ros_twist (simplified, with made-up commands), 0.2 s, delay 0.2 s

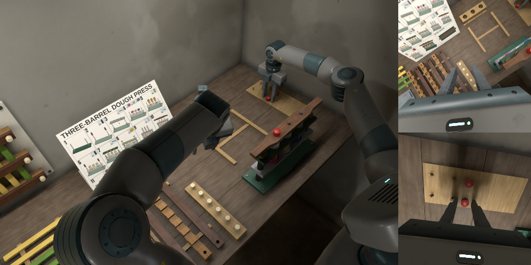R 733 -568 28, 0 0 -100, -100 0 0, 42. L 543 10 314, 34 -16 -93, -43 -90 0, 47. Base. Camera 113 351 997, 53 -41 -75, -66 -75 -6

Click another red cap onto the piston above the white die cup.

right_twist: {linear: {x: 0.001, y: -0.001, z: -0.003}, angular: {x: 0.00, y: 0.00, z: 0.00}}
right_gripper: {position: 0.004}
left_twist: {linear: {x: 0.000, y: 0.000, z: 0.000}, angular: {x: 0.00, y: 0.00, z: 0.00}}
left_gripper: {position: 0.047}
cmd_vel: {linear: {x: 0.000, y: 0.000}, angular: {z: 0.00}}
